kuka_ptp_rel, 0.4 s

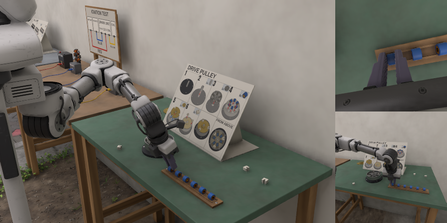R joints -47 100 94 139 -72 -84 78, 615 -108 36, 36 6 -93, 13 -99 -1, 14. Torso joints 627. Base. Camera 104 -1110 676, 42 83 -37, 89 -46 -4

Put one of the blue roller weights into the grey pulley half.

PTP_REL {A1 -3.83, A2 2.90, A3 -8.45, A4 -1.10, A5 -8.42, A6 -3.31, A7 1.26}
GRIP(11.7)
